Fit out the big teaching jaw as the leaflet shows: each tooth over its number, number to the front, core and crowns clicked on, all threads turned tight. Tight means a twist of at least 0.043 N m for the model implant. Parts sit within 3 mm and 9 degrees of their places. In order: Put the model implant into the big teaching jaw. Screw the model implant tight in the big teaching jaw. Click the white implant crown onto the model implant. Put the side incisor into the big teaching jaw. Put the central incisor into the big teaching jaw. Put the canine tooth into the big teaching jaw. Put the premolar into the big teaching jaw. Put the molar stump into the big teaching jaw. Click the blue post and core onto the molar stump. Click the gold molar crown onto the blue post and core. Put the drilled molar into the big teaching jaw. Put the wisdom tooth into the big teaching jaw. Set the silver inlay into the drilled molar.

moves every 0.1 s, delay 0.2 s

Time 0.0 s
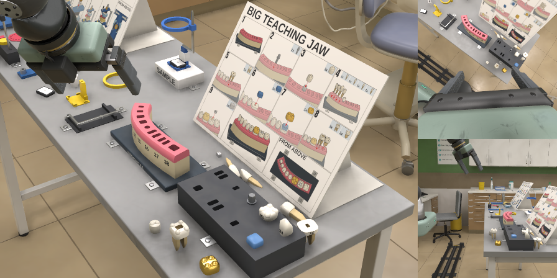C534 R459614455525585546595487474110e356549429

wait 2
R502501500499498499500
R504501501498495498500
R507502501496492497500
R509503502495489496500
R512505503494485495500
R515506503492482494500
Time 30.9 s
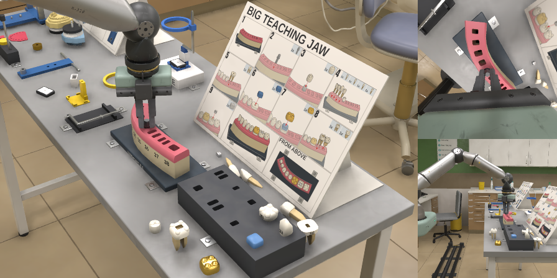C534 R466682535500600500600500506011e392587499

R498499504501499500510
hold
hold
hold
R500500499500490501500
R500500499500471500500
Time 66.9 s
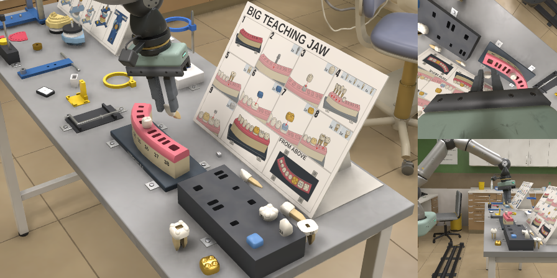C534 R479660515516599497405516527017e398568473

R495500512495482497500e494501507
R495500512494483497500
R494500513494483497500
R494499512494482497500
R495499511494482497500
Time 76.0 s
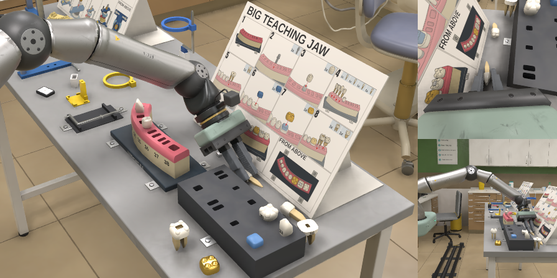C534 R520698511551571453433499426016e421615497

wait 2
R500493500
R500486500
R498477499
R494471497501501501500
R485465494503502502500
R475463490505503504500e481456489
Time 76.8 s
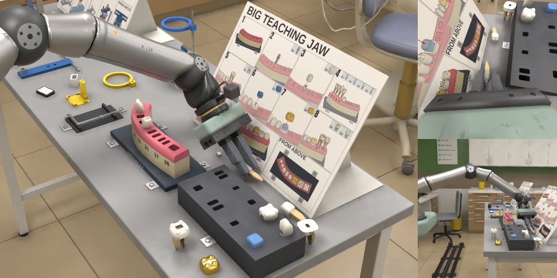C534 R520693510552571453433499426016e420611496

R469462488507503506500
R466463488508504507500
R466468491510506509500
R467475495512507511500
R473487498514507512500
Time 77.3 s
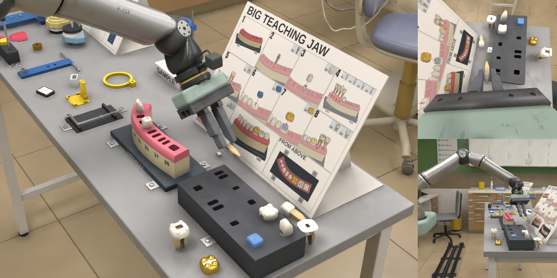C534 R507673505544580458430501429016e410588488

R479499502514507512500
R487514508514507512500
R495526513513506512500
R504536516511505510500
R510540516509504507500
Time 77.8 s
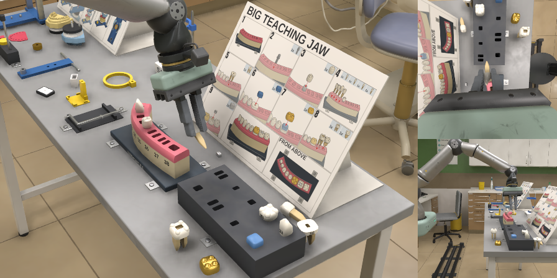C534 R493668505521595476421502439016e410578476

R512533511506503504500
R511522503
R508511497499501499500
R506502494495500496500
R504496493491500494500
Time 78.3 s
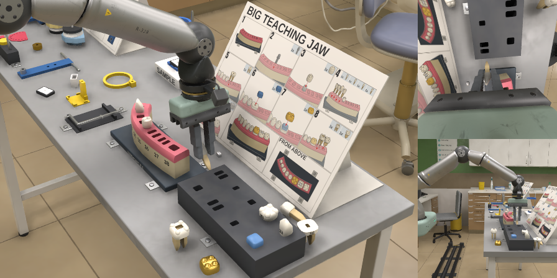C534 R497686511508599488417499445016e422590477

R504493494488500492500
R504493494486500491500
R503494494485500491500
R504494494486500491500
R504494495486500491500
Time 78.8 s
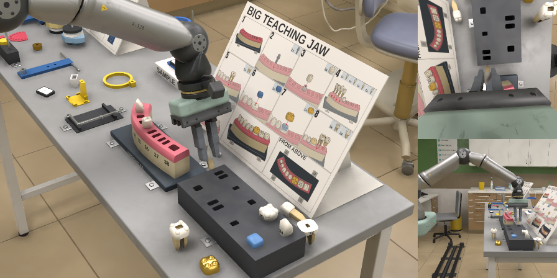C534 R500684509518594472417500445016e418591483

R503495495486500491500
R503496496487500491500
R503496496489500493500e489511518
R502497496490500494500
R501498497493500496500
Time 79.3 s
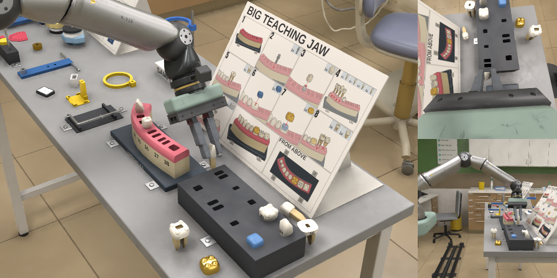C534 R501682506533580451417500445016e412595493

R501499498496500498500
R501499498498500499500
hold
hold
hold
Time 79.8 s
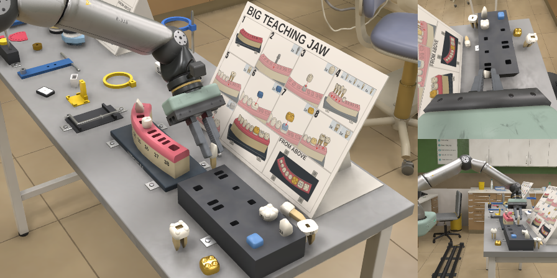C534 R502680505538573443417500445016e409599498

hold
R500494500
R499488502
R498485506503503499500
R497486510507507498500
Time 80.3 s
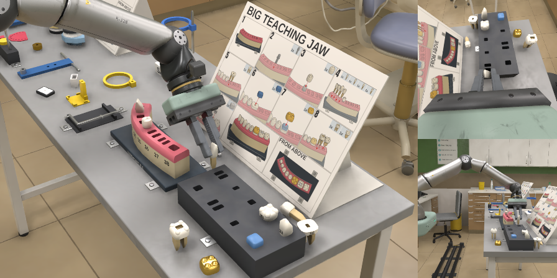C534 R502679505538572442417500445016e409598497

R498490512510511497500
R499494513512513496500
R499496513512513496500
R498496513512513496500
R497497513513514496500
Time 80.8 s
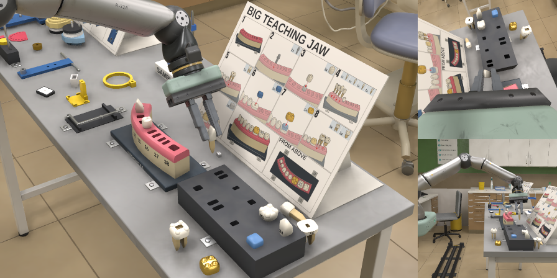C534 R501673510533578448410511459016e410596496

R497497513513514496500
R497497512512515497500
R496497512511515497500
R495498512511515497500
R495498512511515497500
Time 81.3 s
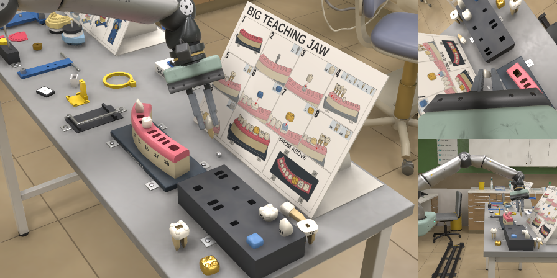C534 R499671517526587459404524488016e411595494

R495499511511515498500
R495499511511515499500
R494498511510516499500
R495498511510516499500
R495498511510516499500
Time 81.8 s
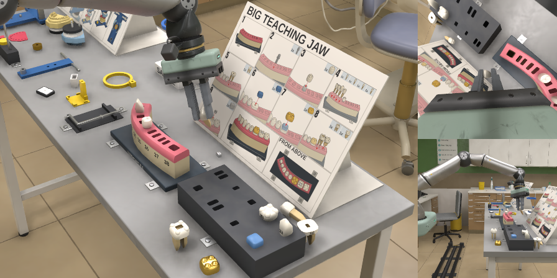C534 R496670524520594471406527522016e411594492

R494498510509516499500
R494499510509516499500
R494499511509516500500
R494498510509516501500
R494498510509517501500
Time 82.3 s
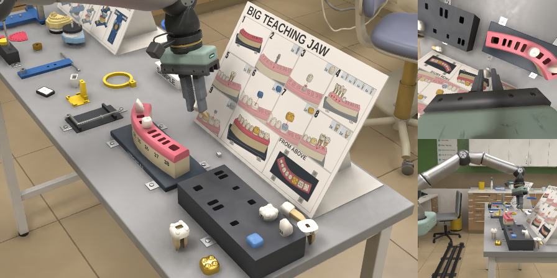C534 R493669530515598483418521554016e410592491

R493498510509517501500
R494498510509517501500
R494498510508517501500
R494498510508517502500
R493498510508516502500
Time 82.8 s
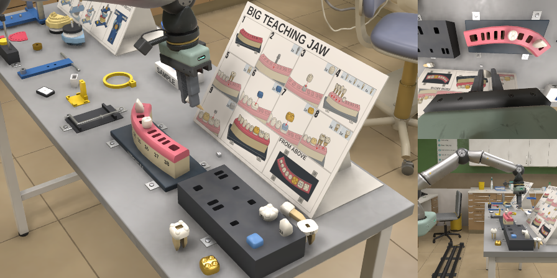C534 R489668535509599497440508580016e410589490

R494498509508517502500
R494497509507517503500e494497501
R494498509507517503500
R493498510507517503500
R493497509507517504500
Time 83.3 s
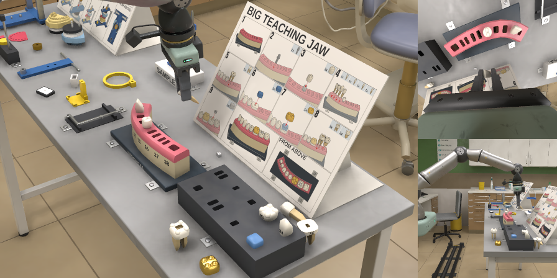C534 R486667540506600507466495594016e408587489

R494498508507517504500
R494498508507517504500
R493497508507517504500
R493498508507517505500
R493498508506516505500
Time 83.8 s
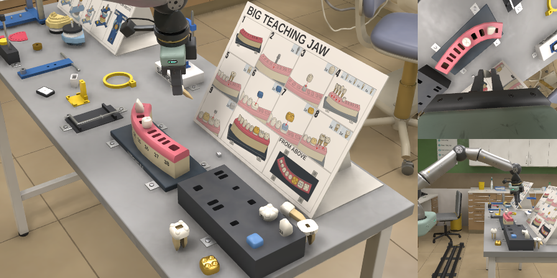C534 R482666545503598520502480598016e405585489

R494498508506516505500
R494498508506517505500
R493499507506517506500
R493498507506517506500
R494498506506517506500
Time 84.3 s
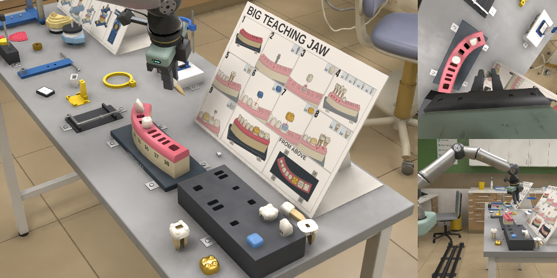C534 R479665549502595530535471589016e403582488

R494498506506516507500
R493499506506516507500
R493499506506516507500
R493499506506516507500
R493499505505516507500
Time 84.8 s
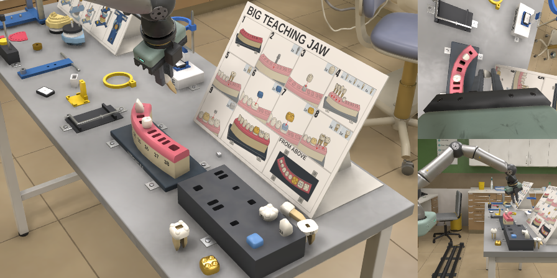C534 R475664553502592540565468569016e400579487

R492499505505517508500
R491500504505516508500
R492501504505516508500
R491501504506516508500e492497500
R491502503505516509500e492496500
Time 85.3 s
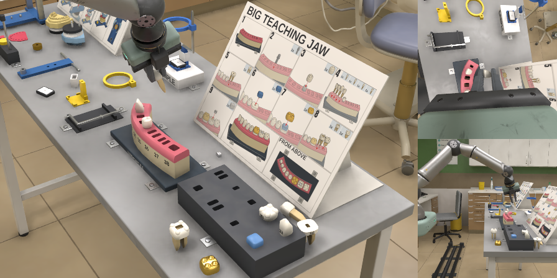C534 R471664556503587549587474542016e397576485

R491502502505516509500e494495498
R491502503505515509500
R490502503505515509500
R491502502505515508500
R492502501504512507500
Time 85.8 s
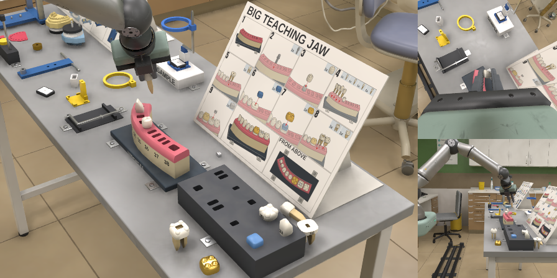C534 R466665557504583556599487512016e394574485

R494502501503509505500
R496501501502506503500
R497501500501504502500
hold
hold
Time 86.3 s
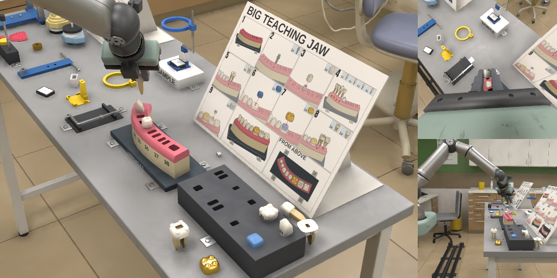C534 R462666558507580560600499490016e391572483

hold
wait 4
R500500500500502500500
R500502501500505501500
R500506501500506501500
R500511500500506500500
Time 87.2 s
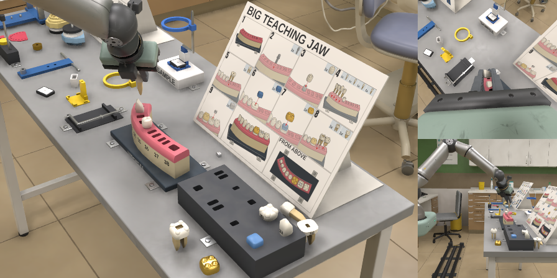C534 R462666558508579560599500487016e391572483

R500516500500504500500
R500519500
R501518499
R500516499
R499515499
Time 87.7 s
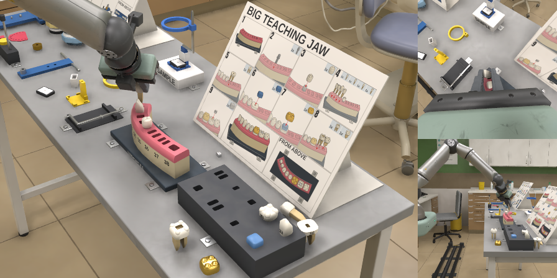C534 R462674558512580559598501480016e392573485

R500515499
R500512499
R500509500
R500505500
hold
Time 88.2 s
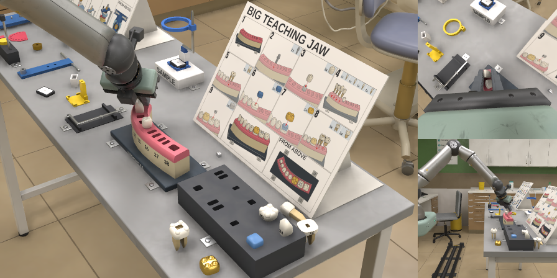C534 R462681558512579560598501480016e395576487

hold
hold
R500500500500500500511
R500499500
R500495498
R500489495
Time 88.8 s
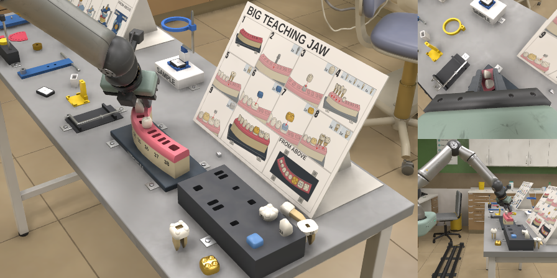C534 R461682558512579560598501480027e396577487

R501480488499500500500
R505476481496498499500e488488492
R514480473491495498500
R523488466487493498507
R528493461485493498500
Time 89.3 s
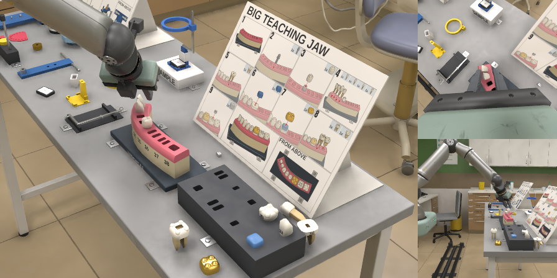C534 R463673551512582557598499482027e392572483

R529495460484492497500
R529497460483492497500
R529499460483492498500
R529499461484492498500
R529499461484492497500
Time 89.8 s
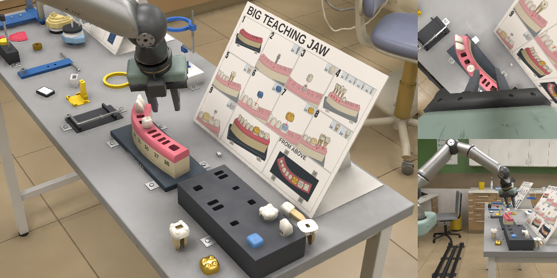C534 R479669530510594532600490498034e395575484

R529500460484492497500e513515508
R528501460484492497500
R529502461484492497500
R529501460484492497500
R529502460484492497500
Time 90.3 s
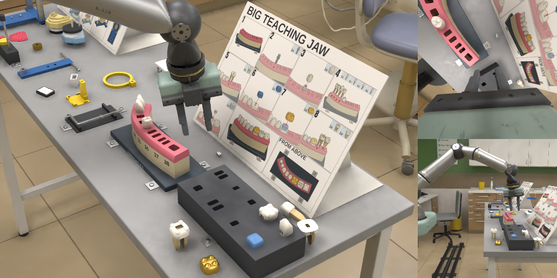C534 R495669508512599504598487517034e403582488

R529503460484492497500
R529504461484492497500
R529505461484492497500
R528505460484492497500
R528506460484492497500
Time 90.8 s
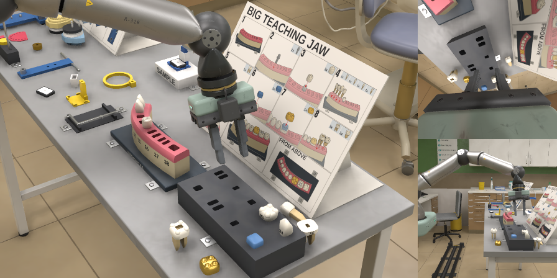C534 R512671487520595477593490536034e412591489

R528507461484492496500
R527509463485492497500
R522508470487494498500
R517507477490496498500
R510504487494497498500
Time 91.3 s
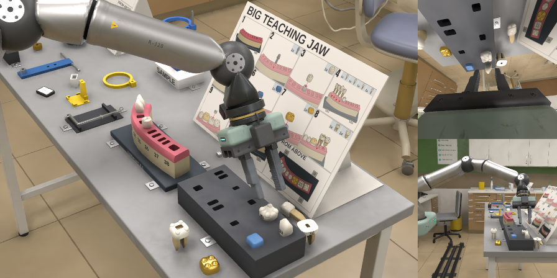C534 R527675466530584454586497551034e421602489

R506502492497498499500
R503501496
hold
hold
hold
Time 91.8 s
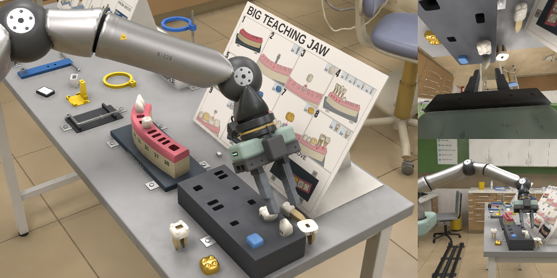C534 R532677460533579449584500555034e425607489

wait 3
R501505497
R502511495499499499500
R503517493
R503518494500500500500
R503515494
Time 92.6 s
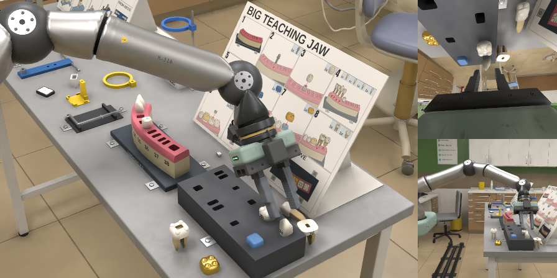C534 R532679459534579449584500555034e425608489

R502509497
R501504499
hold
hold
R500500500500500500475
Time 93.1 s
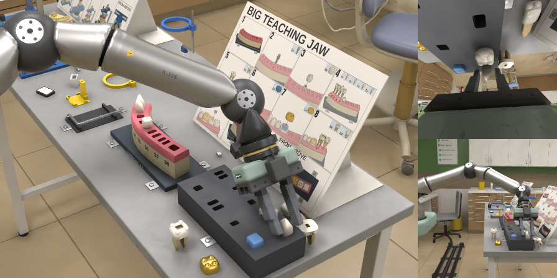C534 R533685457534579449584500555034e427612489

hold
hold
hold
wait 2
R500494500
R500486500
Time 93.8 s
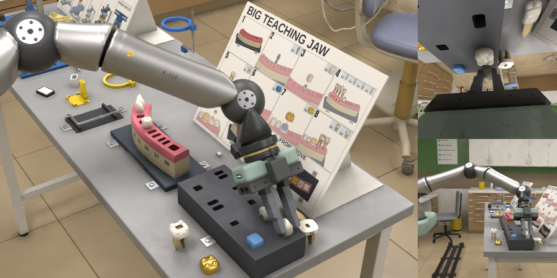C534 R534685457534579449584500555019e427612489

R500479500
R499474500
R499472501
R497473504e495491501
R489478515501502502500
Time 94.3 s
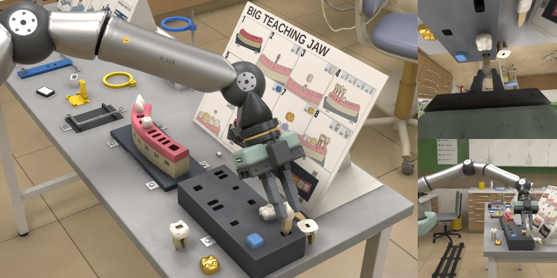C534 R533675457534579449584500555019e426607487

R478483528502503504500
R471486537502504505500
R468489541502504505500
R467491542502504504500
R467492543501505504500
